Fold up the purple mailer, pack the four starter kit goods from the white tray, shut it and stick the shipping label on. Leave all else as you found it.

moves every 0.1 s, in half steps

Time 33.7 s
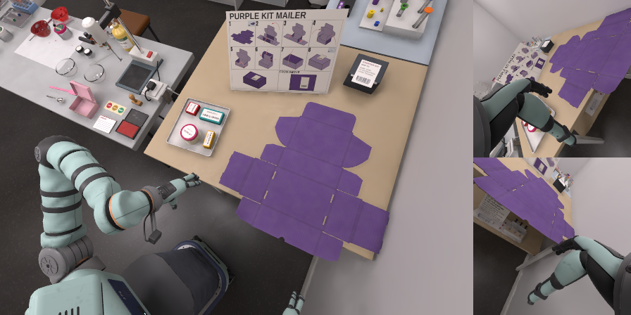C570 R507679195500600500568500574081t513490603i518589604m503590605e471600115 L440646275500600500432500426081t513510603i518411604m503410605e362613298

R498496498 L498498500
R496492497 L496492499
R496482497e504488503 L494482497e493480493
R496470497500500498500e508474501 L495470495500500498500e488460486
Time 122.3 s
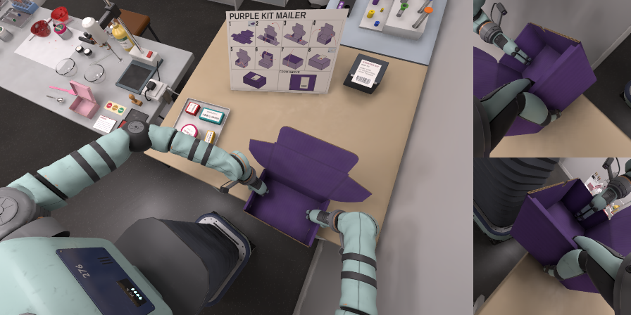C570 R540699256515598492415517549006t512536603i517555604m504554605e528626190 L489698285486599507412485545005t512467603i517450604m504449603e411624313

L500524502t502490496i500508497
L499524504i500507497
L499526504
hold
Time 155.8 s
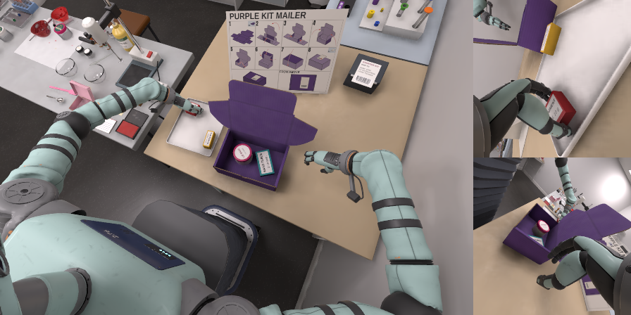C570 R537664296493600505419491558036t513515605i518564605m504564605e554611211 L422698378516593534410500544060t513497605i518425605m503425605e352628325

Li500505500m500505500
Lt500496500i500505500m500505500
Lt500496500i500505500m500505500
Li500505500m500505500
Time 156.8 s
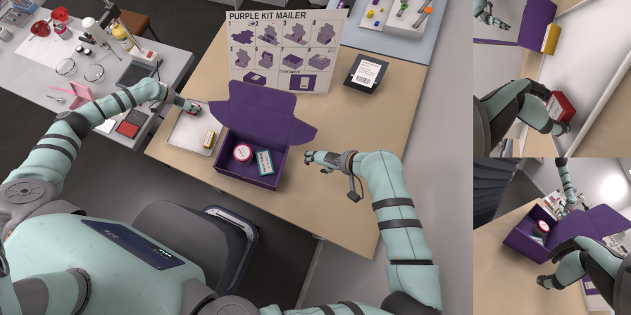C570 R537664296493600505419491558036t513515605i518564605m504564605e554611211 L422698378516593534410500544047t513493605i517433605m503433606e352627325

Lt501488499
Lt500488499i500508499m500506499
hold
Lt500489499
hold
L498490500
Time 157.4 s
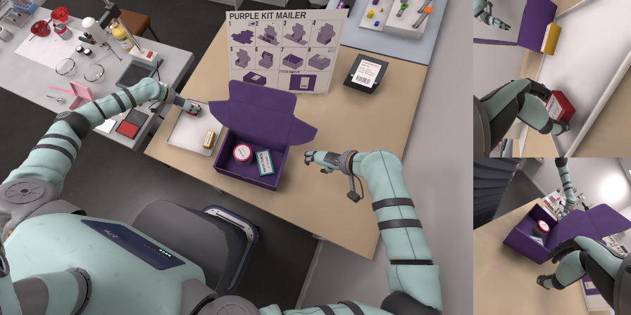C570 R537664296493600505419491558036t513515605i518564605m504564605e554611211 L422698378516593534410500544045t513491604i518434605m503434605e352627325

L498476500e495482507
L502456490498502500500
L511434474496506499500
L523424449494514499500
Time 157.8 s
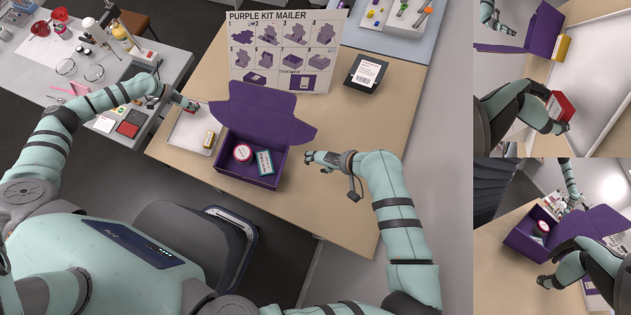C570 R537664296493600505419491558036t513515605i518564605m504564605e554611211 L424687375518593532412501547045t513491604i518434605m503434605e348621327

L540426424492522501500
L554436406490526500500e502464513
L561448399490526500500
L567456398490524500500
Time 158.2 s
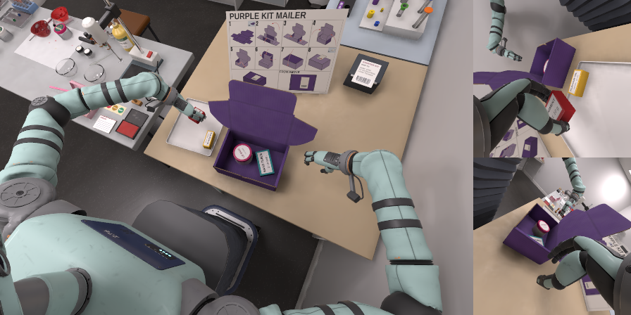C570 R537664296493600505419491558036t513515605i518564605m504564605e554611211 L436675354522595522422503562045t513491604i518434605m503434605e347613329

L573462397490522500500
L581466403492520499500
L587470410496518497500e568496518
L595476416498514498500e582496517
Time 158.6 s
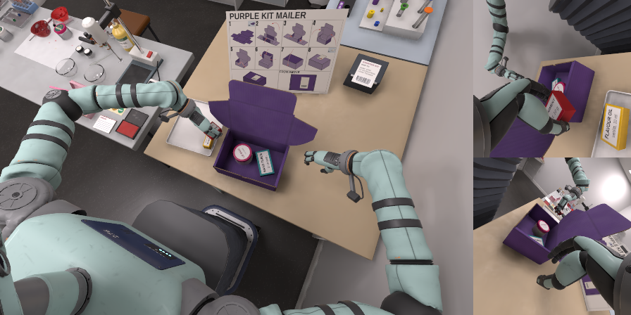C570 R537664296493600505419491558036t513515605i518564605m504564605e554611211 L455669333525596515432506573045t513491604i518434605m503434605e358612333

L602482421498512498500e593502513
L606488430503510496500
L613494439507508495500
L609502447509504496500
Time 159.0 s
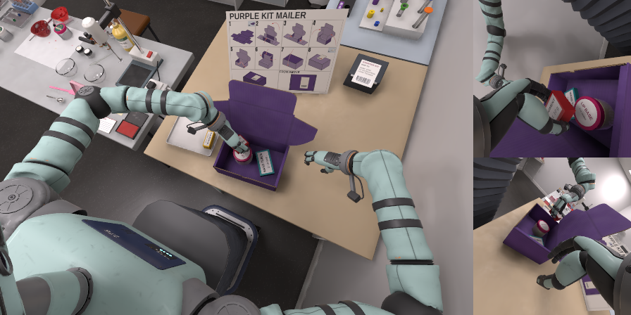C570 R537664296493600505419491558036t513515605i518564605m504564605e554611211 L480667319528595516437505577045t513491604i518434605m503434605e381612334

L600514455511502496500
L584522462511500498500
L566526471511498498500
L542520481509498497500e549506478
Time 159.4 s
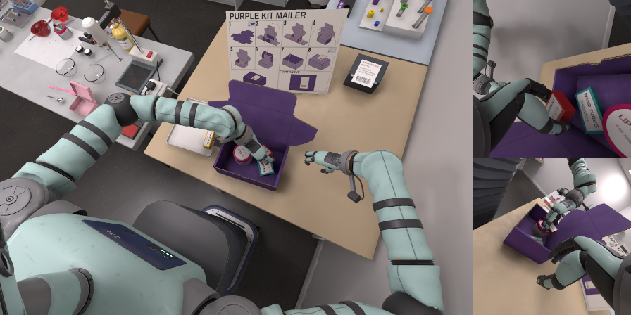C570 R537664296493600505419491558036t513515605i518564605m504564605e554611211 L498673311528593523437500578045t513491604i518434605m503434605e400615329

L514508492
hold
L496498501
hold
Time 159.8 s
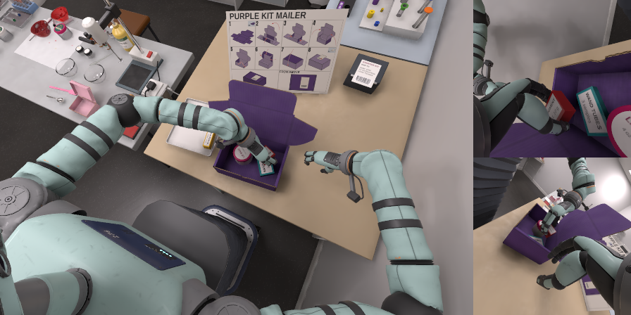C570 R537664296493600505419491558036t513515605i518564605m504564605e554611211 L499674311529593524437500578045t513491604i518434605m503434605e403615328

L498512500
L498542500
L498564500
L496570497
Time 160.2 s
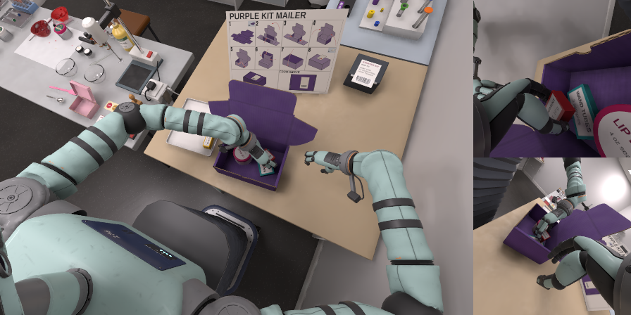C570 R537664296493600505419491558036t513515605i518564605m504564605e554611211 L499685311529593524437500578045t513491604i518434605m503434605e404621325

L496558499
L496532499
L496512497
L496508497
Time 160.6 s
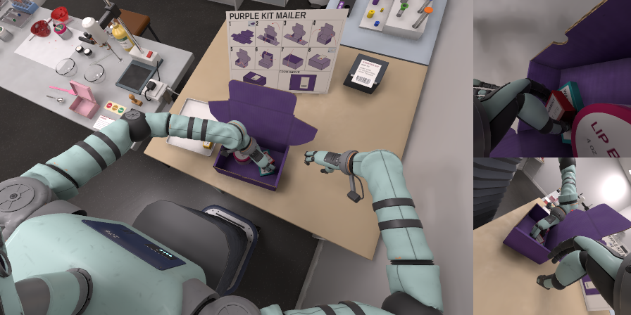C570 R537664296493600505419491558036t513515605i518564605m504564605e554611211 L499692311529593524437500578045t513491604i518434605m503434605e404627322

L496506497
hold
L498498500
hold
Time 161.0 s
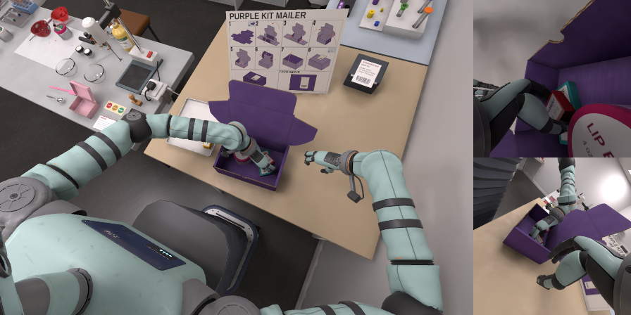C570 R537664296493600505419491558036t513515605i518564605m504564605e554611211 L499693311529593524437500578045t513491604i518434605m503434605e404628321

hold
hold
hold
L494494499
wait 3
Lt500494500i500503500m500503500
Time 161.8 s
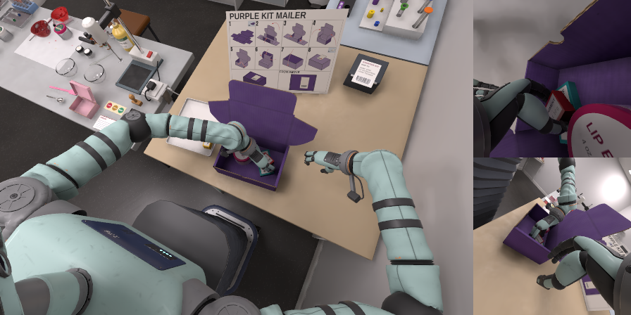C570 R537664296493600505419491558036t513515605i518564605m504564605e554611211 L499693311529593524437500578045t513491604i518434605m503434605e404628321

Lt500499500i500501500m500501500
Lt500501500i500499500m500499500
Lt500501500i500498500m500498500
Lt500502500i500497500m500497500
Lt500503500i500497500m500497500
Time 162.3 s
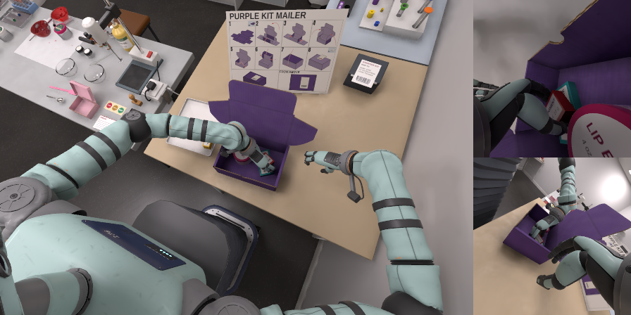C570 R537664296493600505419491558036t513515605i518564605m504564605e554611211 L499693311529593524437500578050t513494604i518431605m503432606e404628321

Lt500503500i500497500m500497500
Lt500501500i500497500m500496500
Lt500499500
Li500498500
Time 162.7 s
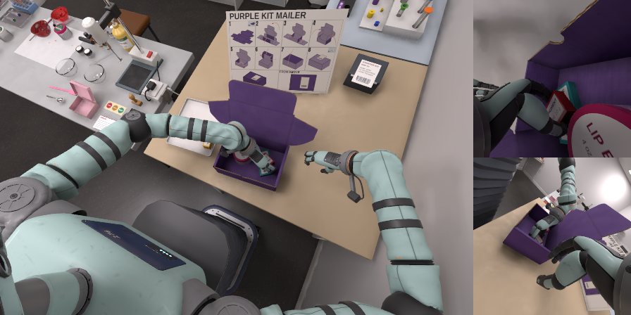C570 R537664296493600505419491558036t513515605i518564605m504564605e554611211 L499693311529593524437500578055t513496604i518428605m503428606e404628321

L496476497
L496438497e498460522
L490410500498500500500e490442533
L479398506494498499500e475440536
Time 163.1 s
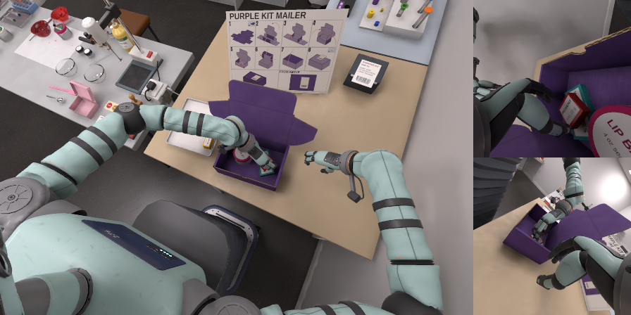C570 R537664296493600505419491558036t513515605i518564605m504564605e554611211 L498681311529593524437500577055t513495604i518427605m503427606e402620326

L455410522484490497500
L419434544472482497500
L394460558466478496500
L385482562466476496500
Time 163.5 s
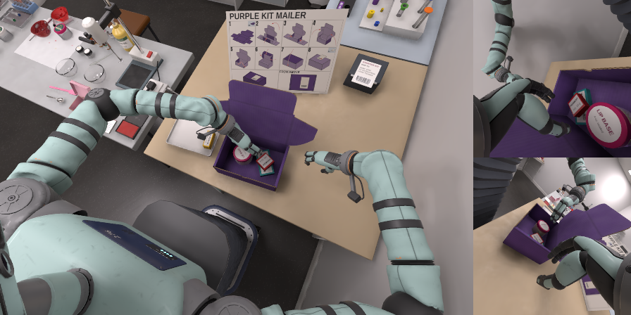C570 R537664296493600505419491558036t513515605i518564605m504564605e554611211 L483667319529595510428515568055t513495604i518427605m503427606e383614333

L383502562470474499500
L384518558474474499500e387516486
L388532555478472500500
L395542550479470502500
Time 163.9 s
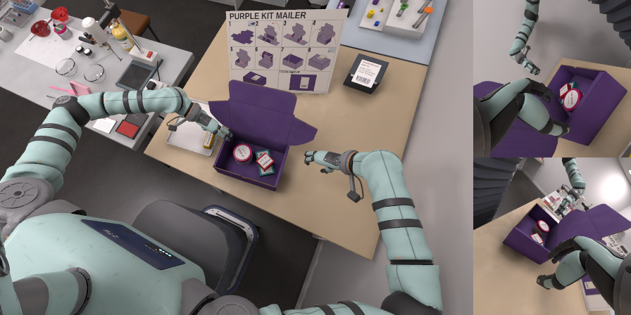C570 R537664296493600505419491558036t513515605i518564605m504564605e554610211 L457670332530595497416528547055t513495604i518427605m503427606e357618331

L407548540481474503500
L425548531486476501500
L451538522492482501500
L478516508496492501500
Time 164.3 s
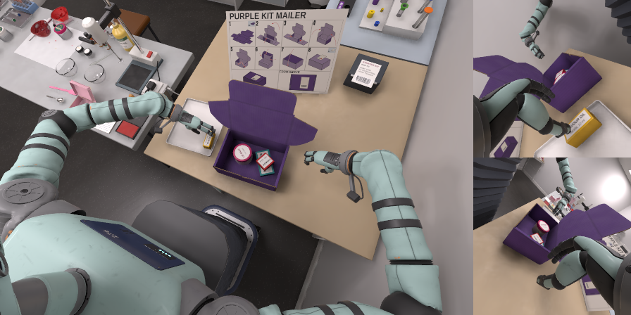C570 R537664296493600505419491558036t513515605i518564605m504564605e554611211 L441680339530595492409531528055t513495604i518427605m503427606e344623324

hold
hold
hold
hold
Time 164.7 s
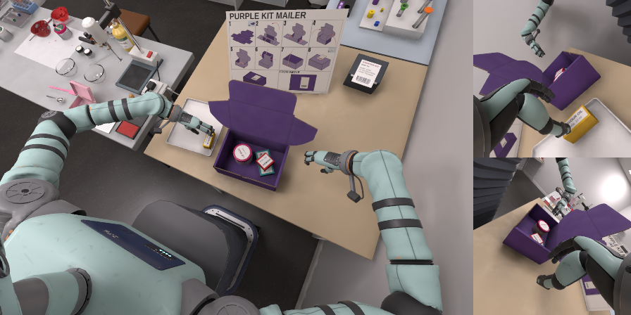C570 R537664296493600505419491558036t513515605i518564605m504564605e554611211 L441681339529595491409531527055t513495604i518427605m503427606e344623324

hold
L500498498
hold
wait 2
L502526498t500495500i500506500m500505500
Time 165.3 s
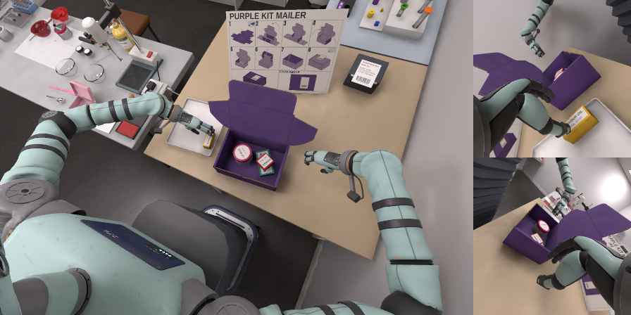C570 R537664296493600505419491558036t513515605i518564605m504564605e554611211 L441681339529595491409531527055t513495604i518427605m503427606e344623324

L504552499500498500500e519534493
L504554499t500495500m500505500e518532491
L502544498t500499500i500501500m500501499e516530491
L500534498t500494500i500504500m500502499e512524490
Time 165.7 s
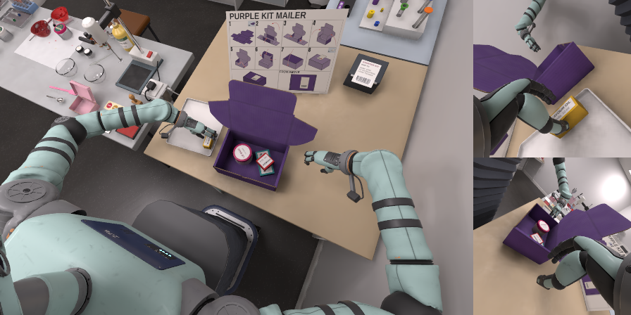C570 R537664296493600505419491558036t513515605i518564605m504564605e554611211 L442692339530595491409531527045t513490605i518433605m503432605e348631322

L498526498t500500499i500501500m500501500e510520492
L498514500t500496500i500503500m500502500e507510495
Lt500501500i500499500m500501500e504504499
hold
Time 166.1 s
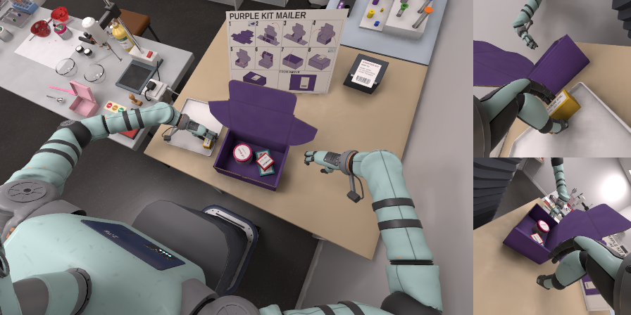C570 R537664296493600505419491558036t513515605i518564605m504564605e554611211 L442697339530595491409531526041t513488604i518434605m503434605e349633321

Lt500501500
Lt500497500i500503500m500502500
L498496498t500495500i500505500m500505500
hold
Lt500496500i500505500m500504500
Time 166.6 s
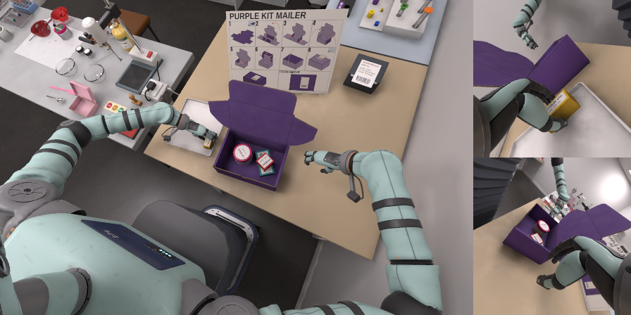C570 R537664296493600505419491558036t513515605i518564605m504564605e554611211 L442696339529595491409531526033t513484604i518438605m503438605e349633321

Lt500496500i500505500m500504500
Lt500496500m500504500
Lt500501500i500499500m500504500
Lt500499500i500501500m500499500
Lt500494499i500504499m500501500
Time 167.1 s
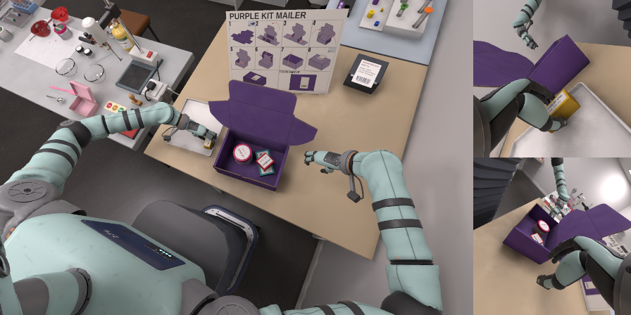C570 R537664296493600505419491558036t513515605i518564605m504564605e554611211 L442696339529595491409531526030t513483605i518441605m503440605e349633321

Lt501489498i500507499m500502499
Lt501488498i500507499m500503499
Li500508499m500504499
Lt501489498i499508498
hold
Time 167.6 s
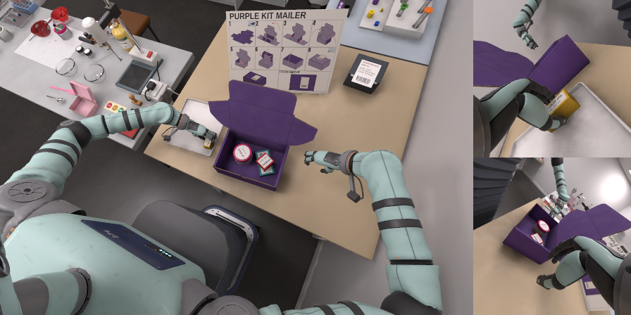C570 R537664296493600505419491558036t513515605i518564605m504564605e554611211 L442696339529595491409531526027t513481604i518442606m503441605e349633321

hold
L498484500
L498466498
L504438491500502500500
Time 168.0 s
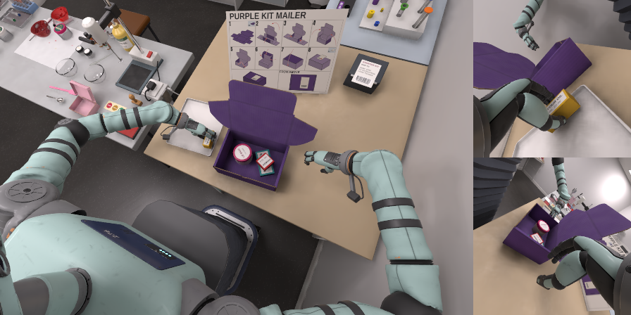C570 R537664296493600505419491558036t513515605i518564605m504564605e554611211 L442693339529595491409531526027t513481605i517442605m503442605e348631322

L513414482500506500500e493446525
L535404466498510500500e511442530
L560406452498512500500e535452533
L583424446498512500500e561466533
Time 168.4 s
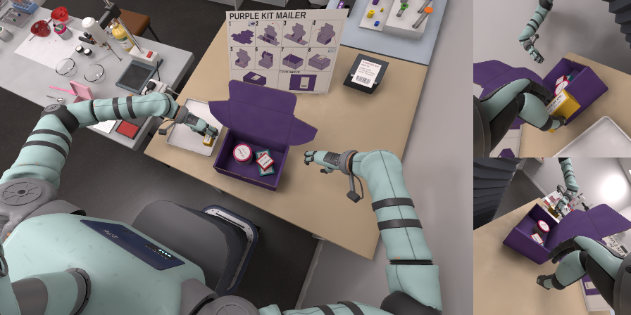C570 R537664296493600505419491558036t513515605i518564605m504564605e554611211 L450674332529595489410531532027t513481605i517442605m503442605e350619328

L599446445498510498500e584478529
L609464447498508498500
L615478448500504498500
L617496450
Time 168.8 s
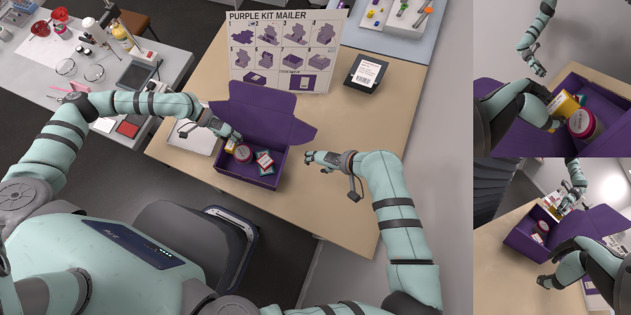C570 R537664296493600505419491558036t513515605i518564605m504564605e554611211 L474666321528595487413531537027t513481605i517442605m503442605e371616334

L614510452502498500500
L601522457502494500500e607504483
L579530468502492498500e585508479
L542520481
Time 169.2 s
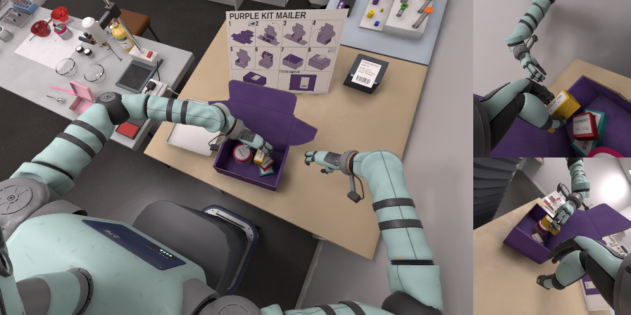C570 R537664296493600505419491558036t513515605i518564605m504564605e554611211 L497671312528595488411530535027t513481605i517442605m503442605e394617330

L511504494
L496498501500498498500
hold
hold
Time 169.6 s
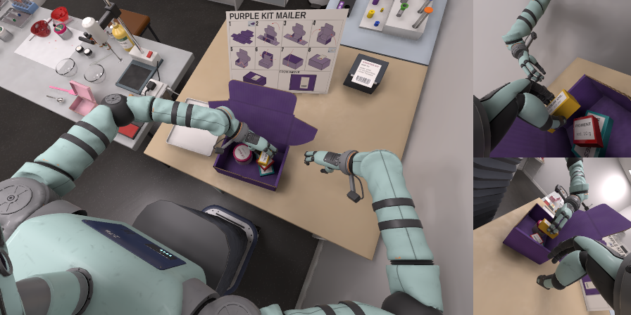C570 R537664296493600505419491558036t513515605i518564605m504564605e554611211 L499671311529595489411531534027t513481605i517442605m503442605e396617330

hold
hold
Lt500488497
L496498499
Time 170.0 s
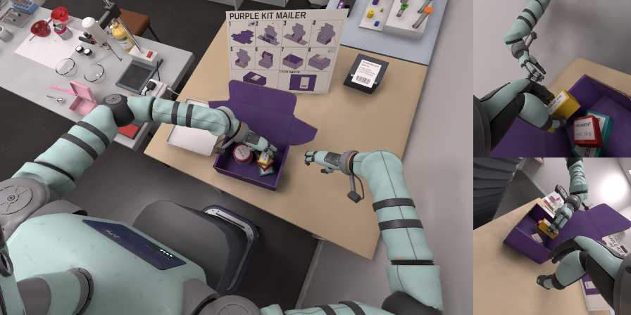C570 R537664296493600505419491558036t513515605i518564605m504564605e554611211 L499672311529595489411531534027t513481605i517442605m503442605e396617330

hold
hold
hold
L498528500
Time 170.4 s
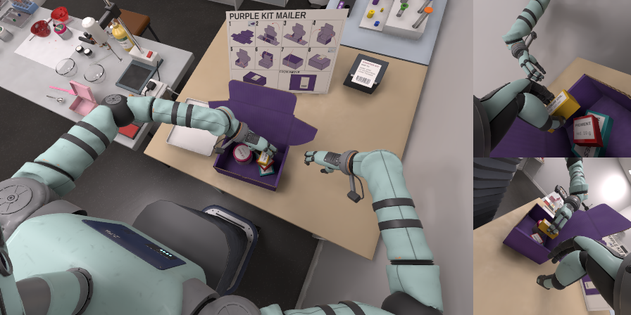C570 R537664296493600505419491558036t513515605i518564605m504564605e554611211 L499673311529595489411531534027t512481604i517442605m503442605e396617330

L498556500
L496554497
L496538497
L496526499
